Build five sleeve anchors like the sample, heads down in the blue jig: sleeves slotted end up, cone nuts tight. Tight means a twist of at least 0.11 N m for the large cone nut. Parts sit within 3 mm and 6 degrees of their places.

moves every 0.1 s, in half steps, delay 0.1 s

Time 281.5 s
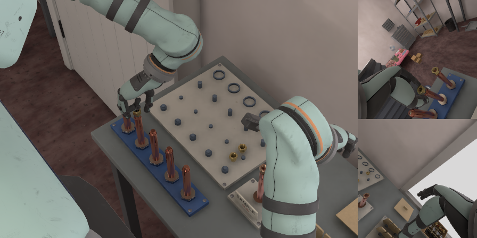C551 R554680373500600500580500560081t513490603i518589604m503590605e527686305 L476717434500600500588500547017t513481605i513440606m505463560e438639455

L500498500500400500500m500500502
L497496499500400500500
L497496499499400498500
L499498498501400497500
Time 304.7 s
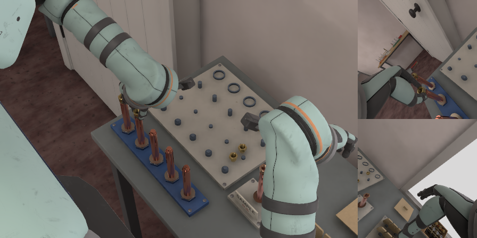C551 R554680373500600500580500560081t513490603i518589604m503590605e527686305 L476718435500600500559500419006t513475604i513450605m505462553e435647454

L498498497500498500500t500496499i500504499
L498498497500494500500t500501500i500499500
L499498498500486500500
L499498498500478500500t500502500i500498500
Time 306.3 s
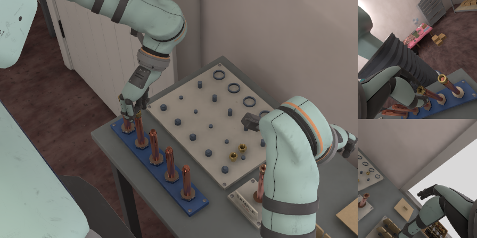C551 R554680373500600500580500560081t513490603i518589604m503590605e527686305 L476718435500600501551500586016t513481604i513441606m505464562e429641457

L498498497499400498500
L498498497501400497500
L496498497502400499500
L496498497501398497500
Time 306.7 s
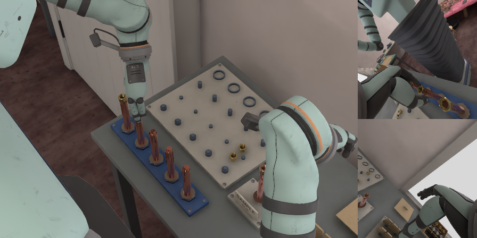C551 R554680373500600500580500560081t513490603i518589604m503590605e527686305 L476718435499600501477499597016t513481604i513441606m505464562e413640458

L498498497501398497500
L498498497502400499500e461460499
L498496497502414499500
L500494491499430498500e471498493
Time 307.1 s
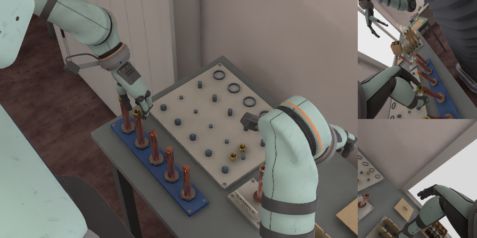C551 R554680373500600500580500560081t513490603i518589604m503590605e527686305 L476718436498600501416498554016t513481604i513441606m505464562e400633458

L500496488498434497500e453544481
L499498494501424497500e442570470
L499496498502412499500
L500496500502402499500
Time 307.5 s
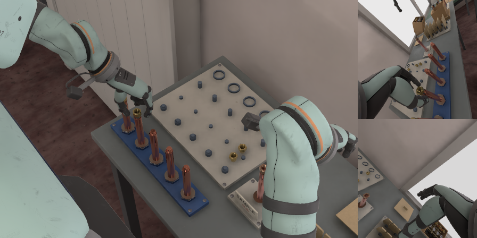C551 R554680373500600500580500560081t513490603i518589604m503590605e527686305 L476718434499600499400499502016t513481604i513441606m505464562e391639454

L500496500502398499500
L502496499503396498500
L502496499504396500500
L499496498503410501500
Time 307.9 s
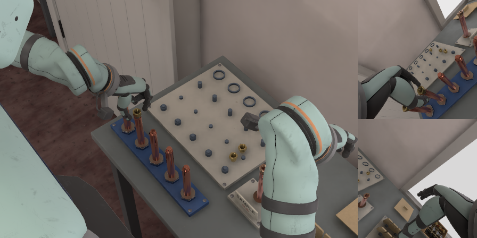C551 R554680373500600500580500560081t513490603i518589604m503590605e527686305 L476718435500600499427500432016t513481604i513441606m505464562e388660446

L498498497503430501500
L497498495502454503500
L497498495502474503500
L500498496501488502500e513516490
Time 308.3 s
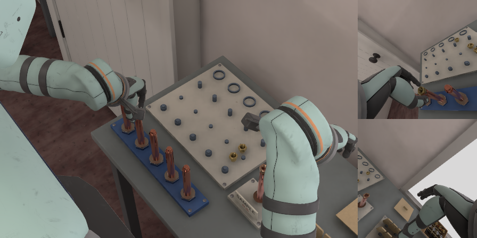C551 R554680373500600500580500560081t513490603i518589604m503590605e527686305 L476718435500600500465500406016t513481604i513441606m505464562e395678434

hold
L499498498
hold
Li500502499
Lt500495500i500506500
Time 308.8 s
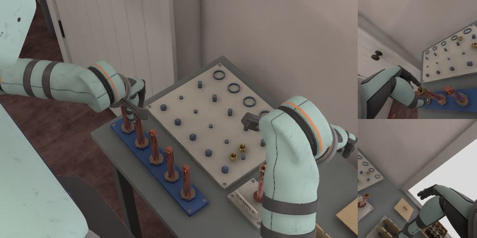C551 R554680373500600500580500560081t513490603i518589604m503590605e527686305 L476718435500600500468500405016t513481604i513441606m505464562e396680433

hold
L499498498500502500500
L499498498500504500500t500496500i500506500
L499498498502504499500t500496500i501507500
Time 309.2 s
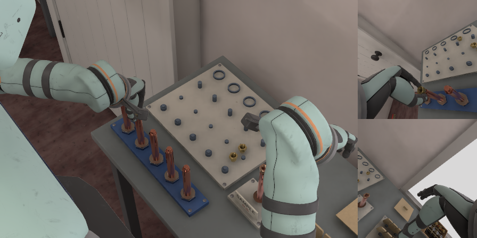C551 R554680373500600500580500560081t513490603i518589604m503590605e527686305 L476718435500600500467500406009t513476604i513446606m505464562e396680433

L499496498502504499500i501507500
L499496498500506500500t500499500i501504499
L499498498500512500500t500494498i501507497m500500499
L499498498500528500500t500489497i501510496m500500497
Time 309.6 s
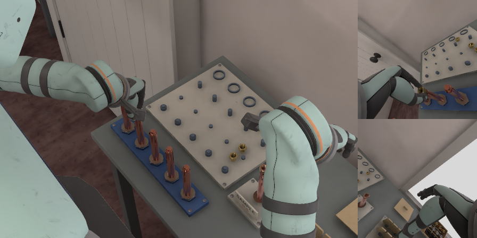C551 R554680373500600500580500560081t513490603i518589604m503590605e527686305 L476718435500600500463500407007t513476605i514450606m505464562e396679434

L499498498500548500500t500488496i501511496
L499498498500572500500t501488496i502512496m500500497
L499498498498596501500m500500497
L499498498498608501500t500489497
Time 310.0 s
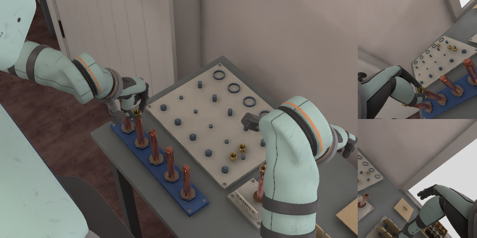C551 R554680373500600500580500560081t513490603i518589604m503590605e527686305 L476718435499600501427500432005t513474604i513450606m506463559e390667442

L498498497498610501500m500500497e497386548
L498496497497602499500
L499496498497592499500
L499498498497584499500m500500498
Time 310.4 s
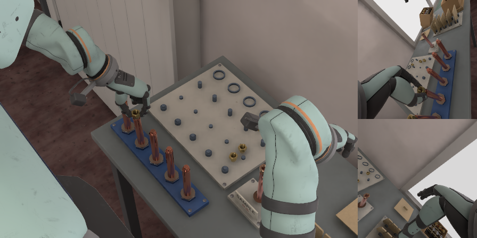C551 R554680373500600500580500560081t513490603i518589604m503590605e527686305 L476718434499600500400499504005t513474604i514450606m506463556e389643453

L499496503499574498500
L500496504500566500500
L502496499500564500500t501489497m500499498e523516503
L500496496498574501500
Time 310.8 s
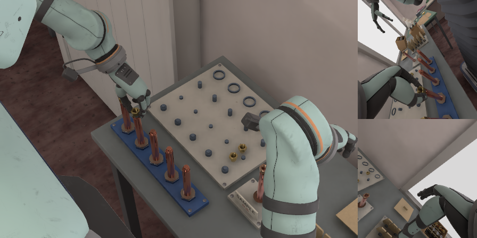C551 R554680373500600500580500560081t513490603i518589604m503590605e527686305 L476718435499600501417499555005t513475604i514450606m506463554e399631458

L498498497498592501500
L501496497500606500500
L503496496500610500500
L503498496500610500500
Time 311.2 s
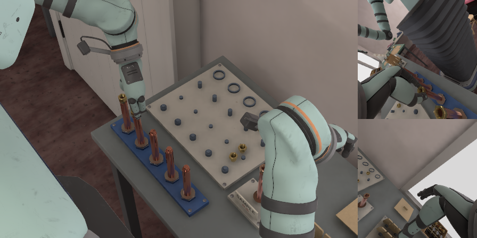C551 R554680373500600500580500560081t513490603i518589604m503590605e527686305 L476718435500600500473500596006t514475604i514450606m506462553e407639458

L501498497501610502500e589512496
L500498496501610502500
L498498497503610501500
L499498498503610501500
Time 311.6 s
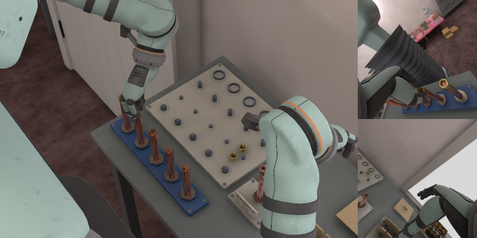C551 R554680373500600500580500560081t513490603i518589604m503590605e527686305 L476718435501600499553501585006t514475604i514450606m506462553e424642457

L500498500503610501500
L500498500503610501500
L499498498504610500500e543492490
L499498498504610500500
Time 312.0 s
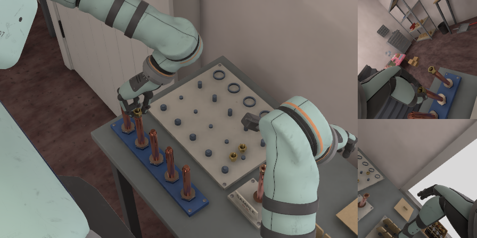C551 R554680373500600500580500560081t513490603i518589604m503590605e527686305 L476718435500600499598500518006t514475604i514450606m506462553e436643454

L499498498503610501500
L499498498500608500500
L499498498500608500500
L499498498502582499500
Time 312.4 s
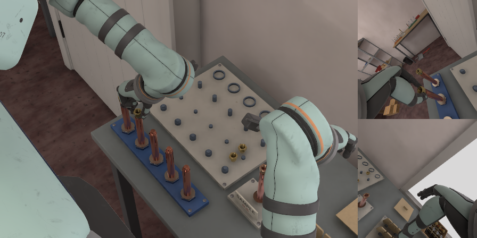C551 R554680372500600500580500560081t513490603i518589604m503590605e527686305 L476719435500600499579500439006t514475604i514450606m506462553e439644453

L499498498502538499500
hold
hold
hold
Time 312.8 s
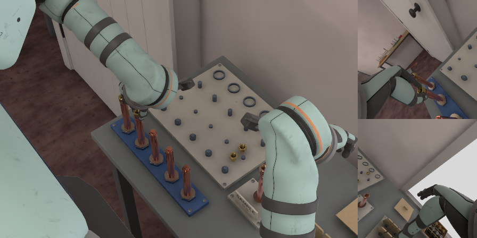C551 R554680373500600500580500560081t513490603i518589604m503590605e527686305 L476719435500600500559500419006t514475604i514450606m506462553e435646454

hold
L498498497500498500500t500494498i500506498
L498498497500494500500t499500500i500501500
L499498498500486500500t500501500i500499500
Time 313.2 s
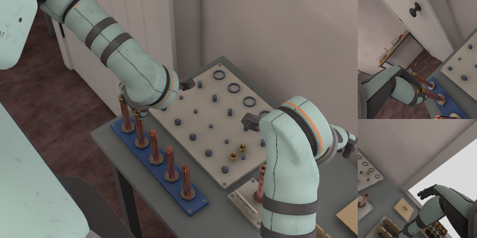C551 R554680373500600500580500560081t513490603i518589604m503590605e527686305 L476719435500600500560500420006t513475604i513450606m506462553e436646454

L499498498500474500500t500502500i500498500
L499498498500452500500t501502500i500498500
L499496498500430500500t501503500i500497500
L499496498500414500500t500506500i500492499m500501503
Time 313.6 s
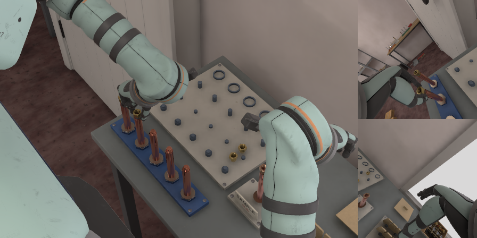C551 R554680373500600500580500560081t513490603i518589604m503590605e527686305 L476719435500600500580500441010t513477604i513447606m506462553e438644453

L499496498500404500500t500504500i500494499m500502504
L499496498500400500500t499501500m500502506
L500496500500398500500i499498500m500500506e481500506
L498496501500400500500m500499505
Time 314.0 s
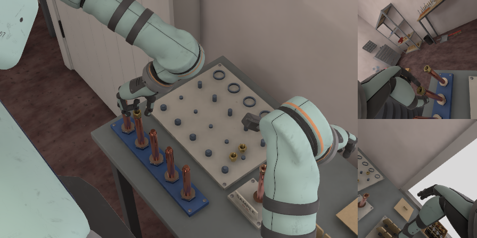C551 R554680373500600500580500560081t513490603i518589604m503590605e527686305 L476719435500600500599500510016t513481604i513441605m506464558e440641454

L497496499500400500500
L496498497499400498500
L499498498501400497500m500500501
L499496498500400500500
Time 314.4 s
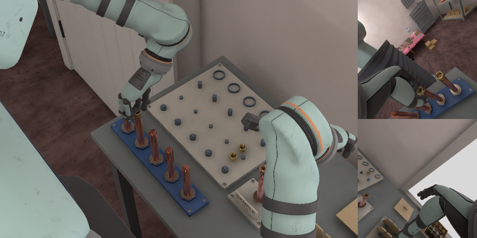C551 R554680373500600500580500560081t513490603i518589604m503590605e527687305 L476719435500600500564500577016t513480604i513440605m506463562e432642456

L499496498499400498500
L498498497501400497500
L496498497502400499500e424482504
L496496497499400498500
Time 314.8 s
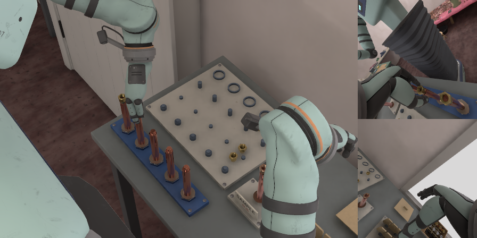C551 R554680373500600500580500560081t513490603i518589604m503590605e527687305 L476719435499600501492499600016t513480604i513440605m506464562e416641458

L498496497499400498500
L498498497502398499500
L498500497503402498500e465460499
L499498494501416497500
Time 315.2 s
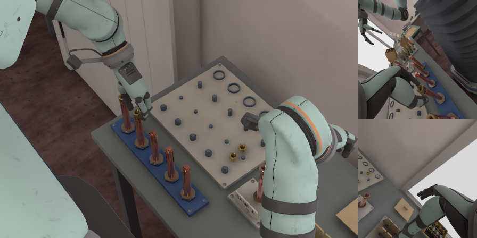C551 R554680373500600500580500560081t513490603i518589604m503590605e527686305 L476719436498600501424498565016t513480604i513440605m506464562e401635458

L500494491498432497500e468502493
L501494490499438498500e445548480
L499498494500426500500e442574470
L497498499502410499500
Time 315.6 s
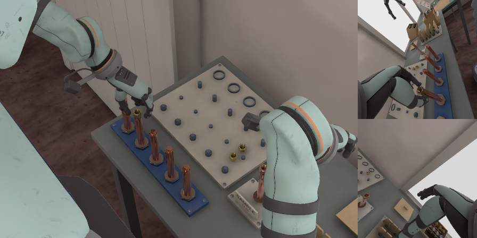C551 R554680373500600500580500560081t513490603i518589604m503590605e527686305 L476719434499600499402499517016t513480604i513440605m506464562e394635456

L500496500503400498500
L503494501503396498500
L502496499502396499500
L501498497503398501500
